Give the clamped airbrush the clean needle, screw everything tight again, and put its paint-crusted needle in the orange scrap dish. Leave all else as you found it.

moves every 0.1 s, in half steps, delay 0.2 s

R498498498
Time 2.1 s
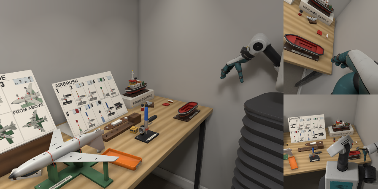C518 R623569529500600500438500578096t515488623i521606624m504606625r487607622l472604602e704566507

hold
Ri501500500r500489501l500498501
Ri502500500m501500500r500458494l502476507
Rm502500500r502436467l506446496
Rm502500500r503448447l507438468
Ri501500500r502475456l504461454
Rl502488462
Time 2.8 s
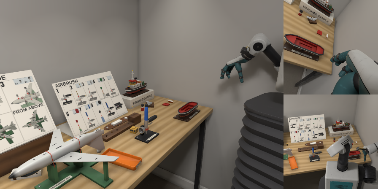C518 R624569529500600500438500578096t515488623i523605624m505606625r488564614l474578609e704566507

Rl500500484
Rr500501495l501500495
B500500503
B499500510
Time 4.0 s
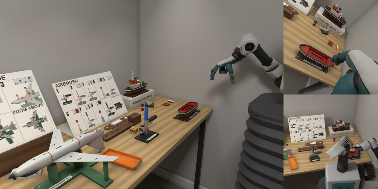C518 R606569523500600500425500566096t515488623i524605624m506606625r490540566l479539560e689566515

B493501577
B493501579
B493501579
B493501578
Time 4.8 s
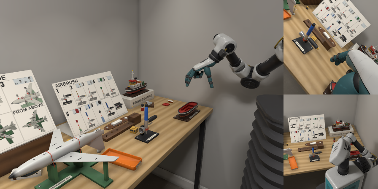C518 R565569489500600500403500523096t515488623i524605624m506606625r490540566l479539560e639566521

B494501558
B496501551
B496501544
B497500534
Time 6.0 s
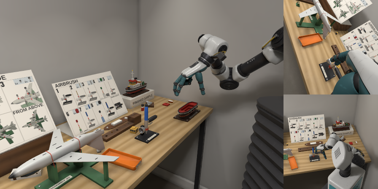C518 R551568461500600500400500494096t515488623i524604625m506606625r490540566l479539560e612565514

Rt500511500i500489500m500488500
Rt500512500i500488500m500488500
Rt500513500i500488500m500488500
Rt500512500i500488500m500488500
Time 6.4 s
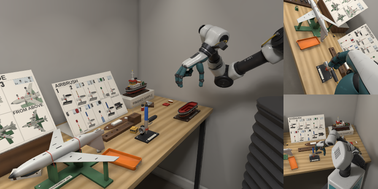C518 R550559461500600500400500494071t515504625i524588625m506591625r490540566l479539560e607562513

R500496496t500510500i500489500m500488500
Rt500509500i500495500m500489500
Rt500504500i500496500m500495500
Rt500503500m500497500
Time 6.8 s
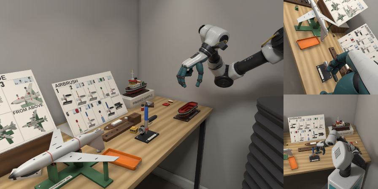C518 R551559461500600500400500494041t515518624i524572625m506575625r490540566l479539560e607562513

Rt500500499
R502498496t500506499i500496499m500495499r500500499l500500499
R503498492496500500500t500502500i500499500m500499500l501500500
R505500489492500497500t500507499i500497499m500497499r500500498l500500499
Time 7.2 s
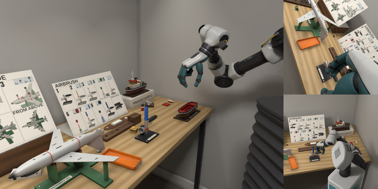C518 R550559461500600500400500494031t515523624i524568625m506569625r490540566l479539560e607562513

R506500487491502495500t500499500i500502500m500502500r500500501l500500501
R508502483489502495500r500500501
R511502479485502494500t500497501
R513502475479504491500
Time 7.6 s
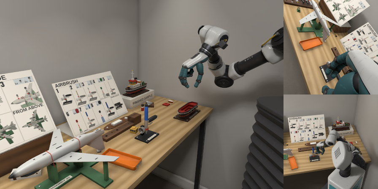C518 R552560459503600493400502495026t515526624i524567625m506568625r490540566l478539560e607562513

R515502474477506489500
R516500472473506487500
R518498470472506484500
R520496466468508482500
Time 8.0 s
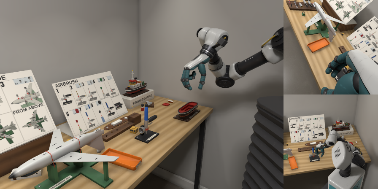C518 R554561454508598480400507497028t515525624i524568625m506569625r490540566l478539560e609562514

R525494465464510479500
R525490463461512477500
R527486463459514473500
R527482463456516468500
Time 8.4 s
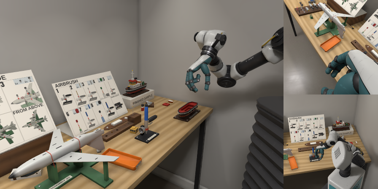C518 R559560447518589458402520499028t515525624i524568625m506569625r490540566l478539560e611563515

R526476465454518464500
R524468467453520460500
R522462468451522454500
R517456474450524449500
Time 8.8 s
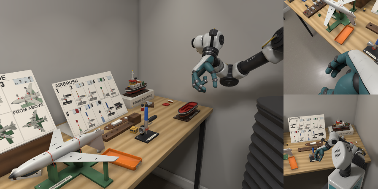C518 R565554439530562427411545501028t515525624i524568625m506569625r490540566l478539560e616562518

R513452477447526443500
R506446485447528437500
R499442492446528431500
R490438501447530427500
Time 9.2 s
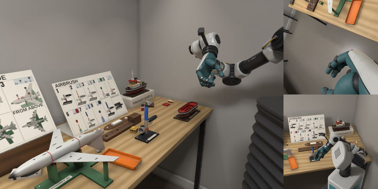C518 R568545434532525409430571495028t515525624i524568625m506569625r490540566l478539560e619561520

R481440510445530423500
R470440518444530416500
R458444529443530410500
R447452540443528406500
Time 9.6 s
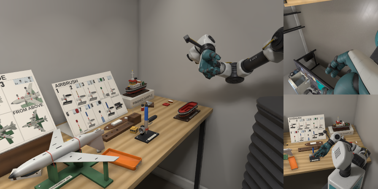C518 R565531435512477403470592474028t515525624i524568625m506569625r490540566l478539560e624560523

R438460549444528402500
R430470558440526398500
R425484567438526396500
R420498577437524393500
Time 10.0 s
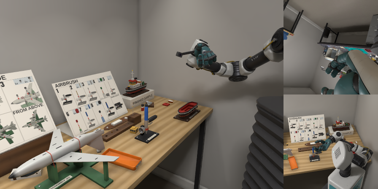C518 R550521447461447425526572436028t515525624i524568625m506569625r490540566l478539560e630557526

R415506584432524395500
R409502587429530405500
R407486581434536429500
R415468570445542455500
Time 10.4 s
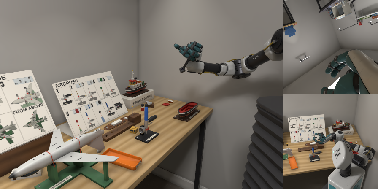C518 R534521463421462453544517412028t515525624i524568625m506569625r490540566l478539560e633555528

R424458563453544470500
R432460560455542474500
R438466559455538474500
R445474558455536474500
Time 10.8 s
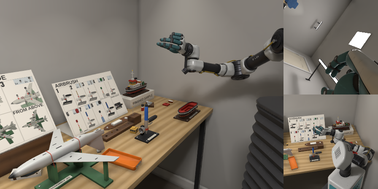C518 R516516482402482493513466407029t515525624i524568625m506569625r490540566l478539560e631558526

R451482556453534472500
R457492551453530472500e469522474
R464498544455528470500
R469514537456526468500
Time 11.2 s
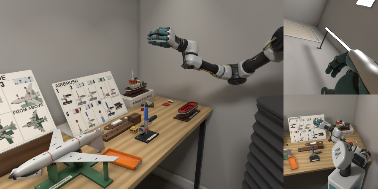C518 R507514494401501516487441420029t515525624i524568625m506569625r490540566l478539560e627561522

R476506531456524468500
R481512524456520468500
R486518514456518468500
R491522507458516469500
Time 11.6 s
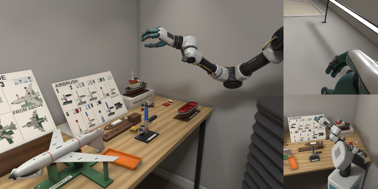C518 R501518502408529527461426446029t515525624i524568625m506569625r490540566l478539560e620565517

R496526500460512467500
R501528494462510467500
R503530488466510468500
R500534486468512468500
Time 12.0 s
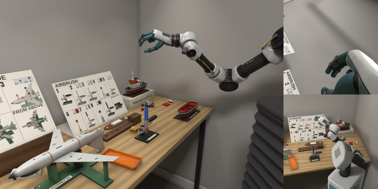C518 R500525504420556522440425473029t515525624i524568625m506569625r490540566l478539560e613567512

R492540483470512468500
R482548480476512469500
R477550475479512471500
R480546469483512472500
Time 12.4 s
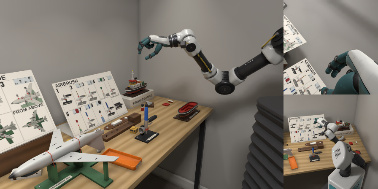C518 R499535500438578512421438496029t515525624i524568625m506569625r490540566l478539560e603570501

R484542468483512472500
R491536473485518472500
R498530482485526472500
R504524486487530472500
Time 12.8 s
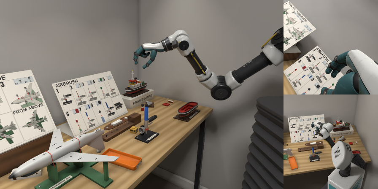C518 R496544495453588507412453509029t515525624i524568625m506569625r490540566l478539560e595571490

R510520487489530474500
R512516483489528474500
R515512480491526477500
R515506476493524479500
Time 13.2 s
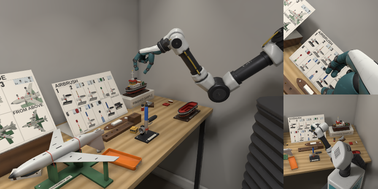C518 R497550493472596506409471530029t515525624i524568625m506569625r490540566l478539560e587570477

R517504474494524481500
R517500474494520481500
R517498476494518483500
R517498478496516485500
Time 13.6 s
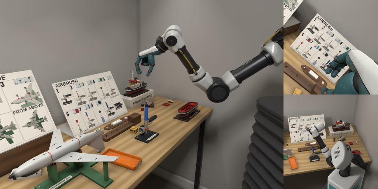C518 R500553488486599503412486546029t515525624i524568625m506569625r490540566l478539560e581567467

R515496480497514490500
R513496479497510492500
R510494483497508492500
R510494487499506494500
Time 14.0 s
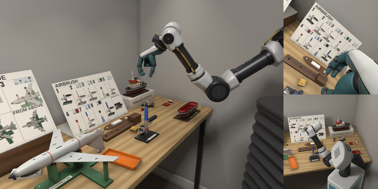C518 R503553484496600501417496556029t515525624i524568625m506569625r490540566l478539560e578564461

R507494491500504496500
R505498493500502498500
hold
hold
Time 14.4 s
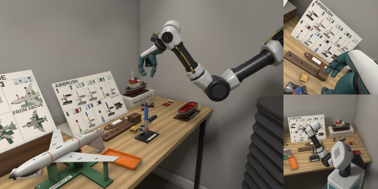C518 R505553482500600500419500559029t515525624i524568625m506569625r490540566l478539560e577562458

R502496498
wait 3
R504494497
R504492497
hold
hold
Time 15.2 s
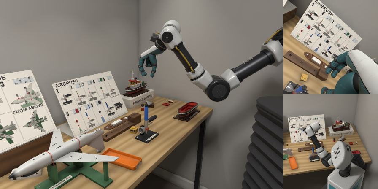C518 R505552482500600500419500559029t515525624i524568625m506569625r490540566l478539560e577562457

hold
R500524498500512500500
R498554498500524500500
R496572498500526500500
R496570498500524500500
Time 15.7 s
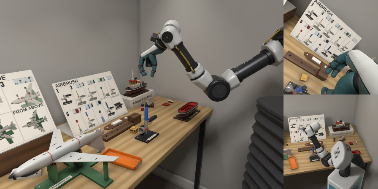C518 R505555482500600500422500563029t515525624i524568625m506569625r490540566l478539560e579564456

R496570498500522500500
R498570498500520500500
R496570498500520500500
R496566498500526500500
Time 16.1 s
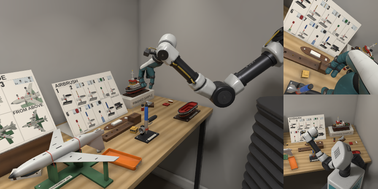C518 R504568482500600500432500574029t515525624i524568625m506569625r490540566l478539560e582569454

R498544498500558500500
R500516498500592500500
R500496498502604500500
R502494498502596500500
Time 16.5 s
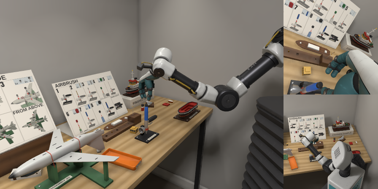C518 R503582482501600499459501591029t515525624i524568625m506569625r490540566l478539560e582568451

R502494498502568500500
R504494499502540500500
R504496499500518500500
R504496499
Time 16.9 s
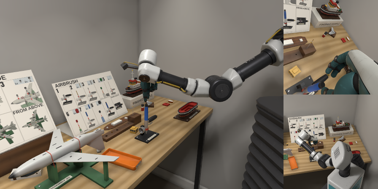C518 R502582482500600500515500599029t515525624i524568625m506569625r490540566l478539560e574558449

hold
hold
hold
R502512496500504500500
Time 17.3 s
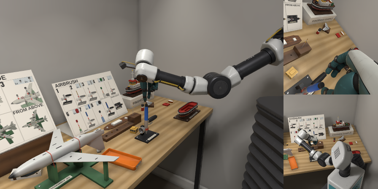C518 R503582482500600500520500598029t515525624i524568625m506569625r490540566l478539560e574557449

R505530495500510500500
R505538495500518500500
R504538497500524502500
R502534498500528502500
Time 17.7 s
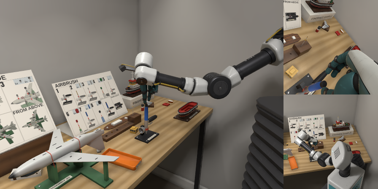C518 R503586481501600500525500597029t515525624i524568625m506569625r490540566l478539560e574557449

R504536499500532500500
R502534498500536500500
R502532498500534500500
R502518498500524500500
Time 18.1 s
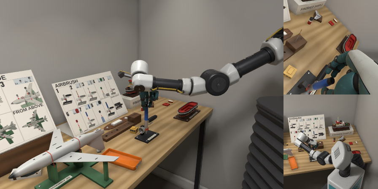C518 R503594481500600500544500590029t515525624i524568625m506569625r490540566l478539560e572554450

hold
hold
R504496499
hold
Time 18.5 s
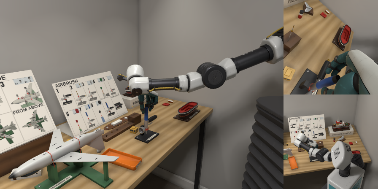C518 R503598481500600500556500583029t515525624i524568625m506569625r490540566l478539560e568547450

Rt500506500i500497500m500496500
hold
Ri500496500m500496500
Rt500505500i500496500m500496500
Rt500504500m500496500
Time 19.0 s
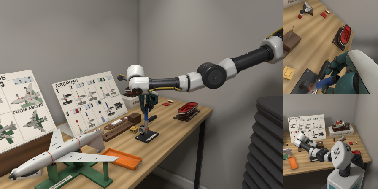C518 R503598481500600500556500583021t515530624i524566625m506565625r490540566l478539560e568547450

Rt500499500i500496500m500496500
Ri500496500m500495500
Rt500499499i500496500m500496500
Ri500496500m500495500
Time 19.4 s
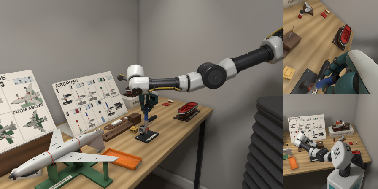C518 R503598481500600500556500583015t515531625i524561625m506561625r490540566l478539560e568547450

Ri500496500m500501500
Ri500496500
Ri500496500
Ri500498500m500499500
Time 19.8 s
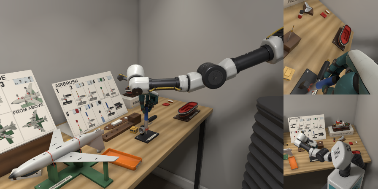C518 R503598481500600500556500583013t515530624i524556625m506559625r490540566l478539560e568547450

Rt500505499i499498499m500497499r500500499l501500499
Rt500508498i499497498m500495498r500500497l501500497
hold
R502496496500486500500t500508498r500500497
R502496496500462500500t500509498i499496499m500495498r500500497l501500497
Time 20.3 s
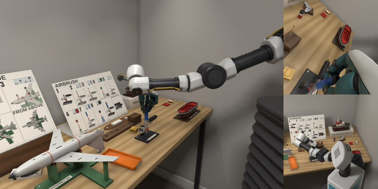C518 R503598481500600500556500583010t515531624i524555625m506559625r490540565l479539558e568547450

R504496499502444500500t500510498i499495499m500494498
R504496499502432502500i499494498r500500497
R502496498500414502500t499512496i498493497r500500497l500500498
R502498498500398500500t498513496i498492497m500494497l500500498
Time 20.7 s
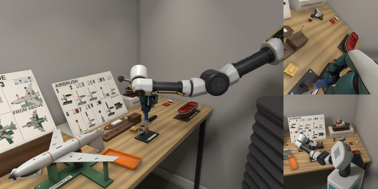C518 R503598481500600500531500595009t517532624i524555625m506558625r490540561l479539555e576560449

R502498498500390500500t497515495m500493497r500501497l500500498
R504496499500388500500t495514495l500501498
R504496499502388500500t493513495
R506498499502386500500t491512495r500501499
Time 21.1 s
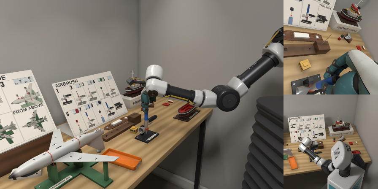C518 R503598481500600499464501593007t521534624i524554625m506557625r490540558l479540553e589575452

R506498501500388500500
R506498503500388500500m499492496r500501499l500501499
R505496505500386500500
R505496505498386500500
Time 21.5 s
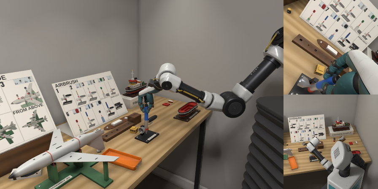C518 R503598480500600500409500541007t518534623i524553625m507558625r490541557l479541552e598582464

R503496506498388500500t494513496i499495498r499502499
R503496506500390500500
R501496508500390500500
R499496508498388498500
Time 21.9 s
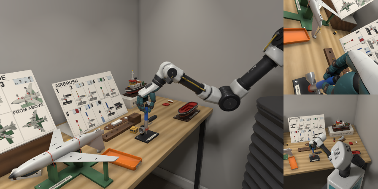C518 R503598480500600500403500474007t518534623i524553625m506558625r490542556l478541551e598579478

R499496508498392498500t493513495i499496498
R497496506498398500500
R497496506500416500500
R498496504500438500500
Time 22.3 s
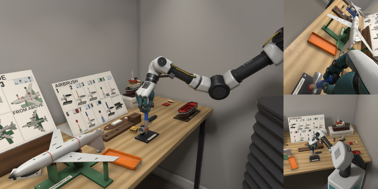C518 R504598480500600500448501415007t518534624i524554625m506559625r490543556l478542551e588568485

R498496504500452500500t492511496m500490496
R496496503500456500500
R496496501500458500500
R496496500500472498500
